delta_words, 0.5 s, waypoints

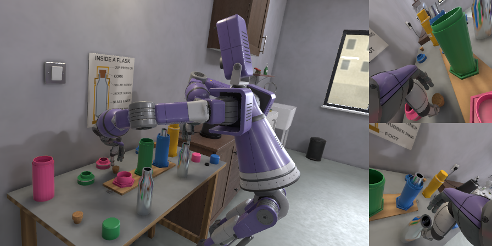R 58 372 1133, 0 100 0, -24 0 97, 47, tips 15 16 124, 24 78 125, 7 78 125, -10 40 67. L -274 508 1085, 0 100 0, -28 0 -96, 47, tips 15 -16 124, 24 -77 125, 7 -78 125, -10 -40 66. Base. Camera 571, 3 24 97, 99 -13 0

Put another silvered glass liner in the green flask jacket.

R left 1 down 27 close 14t500508500i500494500m500493500r500500500 L right 0 open 1t500500500i499500500m500500500r500499499
